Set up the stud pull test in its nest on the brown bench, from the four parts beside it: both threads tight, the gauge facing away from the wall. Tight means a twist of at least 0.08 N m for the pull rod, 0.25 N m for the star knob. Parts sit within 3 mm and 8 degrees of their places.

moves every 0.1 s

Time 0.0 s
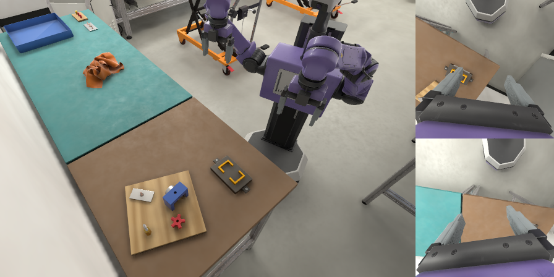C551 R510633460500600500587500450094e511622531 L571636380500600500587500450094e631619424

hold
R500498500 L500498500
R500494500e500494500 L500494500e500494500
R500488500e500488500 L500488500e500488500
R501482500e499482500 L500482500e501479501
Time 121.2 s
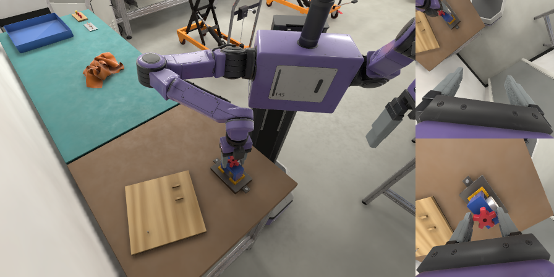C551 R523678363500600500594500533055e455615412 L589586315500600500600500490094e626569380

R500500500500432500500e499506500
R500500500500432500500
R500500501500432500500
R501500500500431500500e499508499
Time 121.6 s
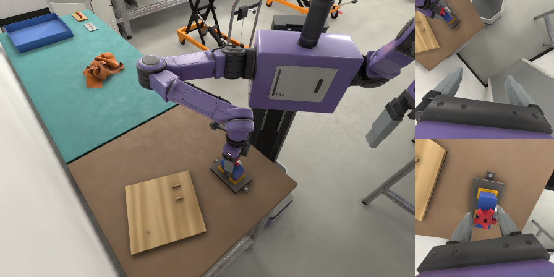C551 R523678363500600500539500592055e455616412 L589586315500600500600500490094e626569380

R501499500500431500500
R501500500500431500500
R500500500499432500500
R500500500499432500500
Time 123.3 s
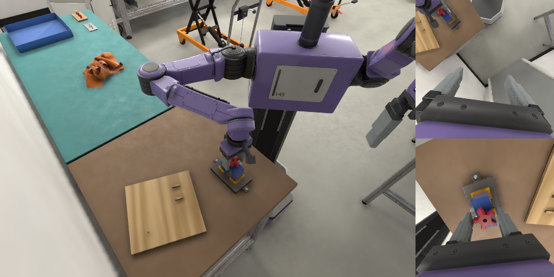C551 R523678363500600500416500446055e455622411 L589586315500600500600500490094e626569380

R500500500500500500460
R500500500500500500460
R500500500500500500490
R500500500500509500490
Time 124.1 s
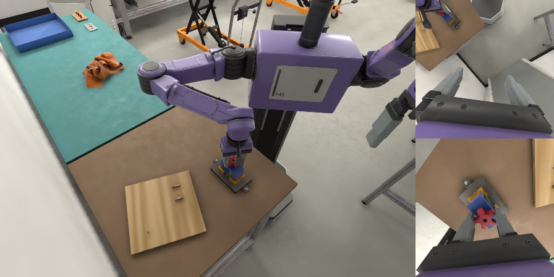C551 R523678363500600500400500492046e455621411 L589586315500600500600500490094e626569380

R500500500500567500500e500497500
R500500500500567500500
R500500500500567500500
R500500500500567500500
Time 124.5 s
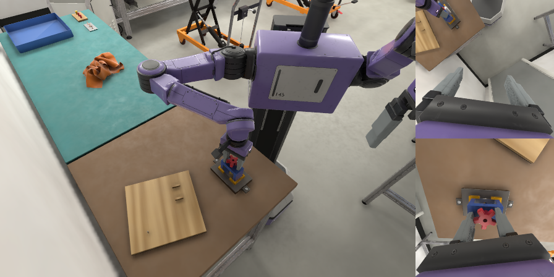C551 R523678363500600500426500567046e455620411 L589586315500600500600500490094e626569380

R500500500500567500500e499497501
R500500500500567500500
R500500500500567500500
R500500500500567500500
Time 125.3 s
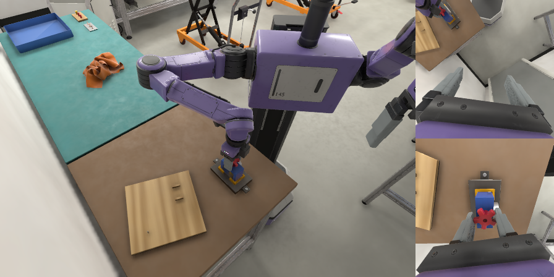C551 R523678363500600500572500570046e455616412 L589586315500600500600500490094e626569380

R500500500500567500500
R500500500500567501500e501494499
R500500500500568500500
R500500500500562500500
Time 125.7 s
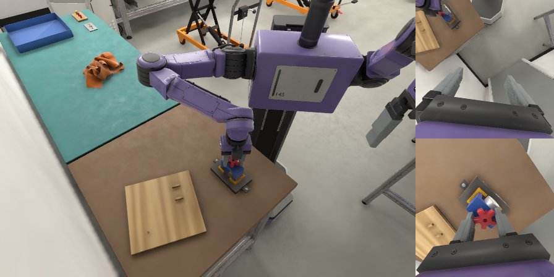C551 R523678364500600500600500495046e455614412 L589586315500600500600500490094e626570380

R500500500500546500500
R500500500500529500500
R500500500500517500500e501500499
R500500500500511500500
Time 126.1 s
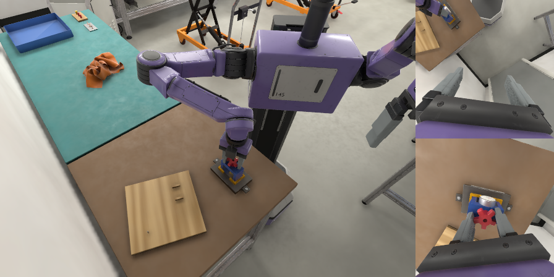C551 R523678364500600500588500453046e455612412 L589586315500600500600500490094e626570380

hold
hold
hold
R500500500500502500520
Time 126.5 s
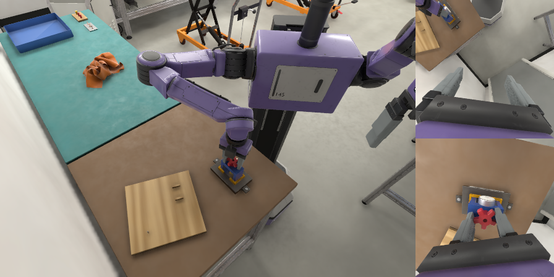C551 R523678364500600500586500449046e455613412 L589586315500600500600500490094e626569380

hold
hold
hold
R500493500500499500500
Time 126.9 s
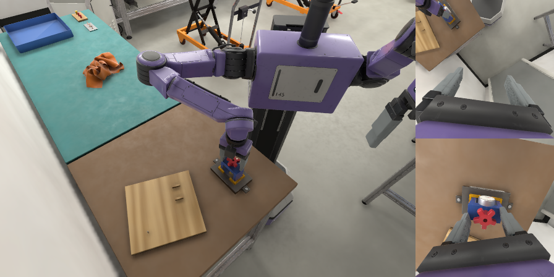C551 R523678364500600500585500448066e455613412 L589586315500600500600500490094e626569380

R500477500500497500500
R500459501500490500500
R500445504500476501500e501486505
R500443507501466501500e501486505
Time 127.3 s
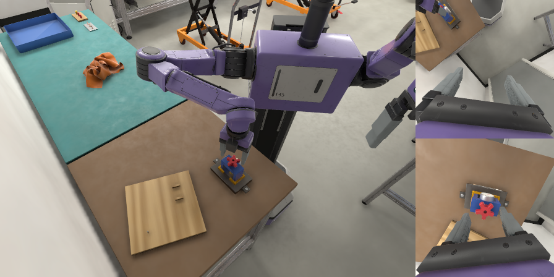C551 R523666364500600499591499458066e455609414 L589586315500600500600500490094e626569380

R500450507501463500500e501490504
R500465506501470500500
R500481503501482500500
hold
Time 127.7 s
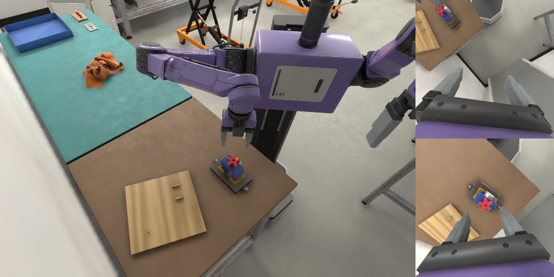C551 R523652366500600500600500495066e455606415 L589586315500600500600500490094e626569380

hold
hold
hold
hold
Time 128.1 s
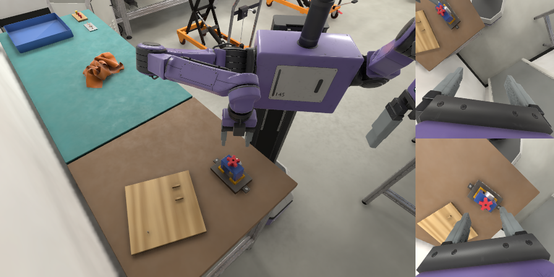C551 R523652366500600500600500496066e456606415 L589586315500600500600500490094e626569380

hold
hold
hold
hold
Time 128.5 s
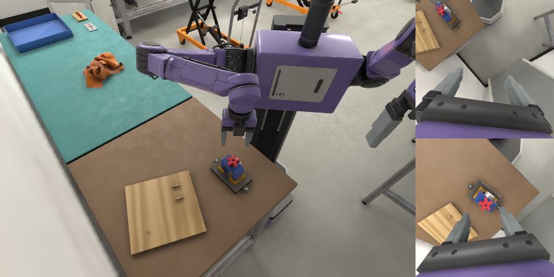C551 R523652366500600500600500496066e456606415 L589586315500600500600500490094e626569380

done
